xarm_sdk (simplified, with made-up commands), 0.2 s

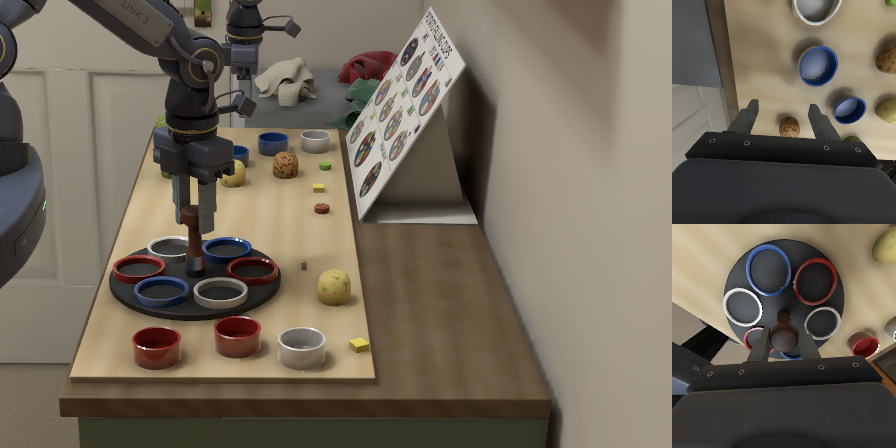R 428 -158 104, 0 0 -100, 72 -70 0, 36. L 480 436 85, 0 0 -100, -1 -100 0, 72. Base. Camera 532 -1518 682, 6 92 -39, 100 -5 3
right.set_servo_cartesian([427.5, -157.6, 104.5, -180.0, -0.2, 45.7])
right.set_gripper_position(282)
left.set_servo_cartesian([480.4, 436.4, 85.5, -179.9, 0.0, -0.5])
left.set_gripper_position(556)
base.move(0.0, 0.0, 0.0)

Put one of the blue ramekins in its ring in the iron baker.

right.set_servo_cartesian([427.6, -157.6, 106.0, -180.0, -0.1, 17.2])
right.set_gripper_position(220)
left.set_servo_cartesian([480.3, 436.3, 85.6, -179.9, 0.0, -0.5])
base.move(0.0, 0.1, 0.0)
